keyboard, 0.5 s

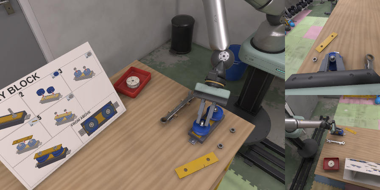R 166 594 433, -35 60 -72, -90 0 44, 18. Camera 662, -5 72 69, 100 6 0

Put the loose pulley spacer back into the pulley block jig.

> f3 z16
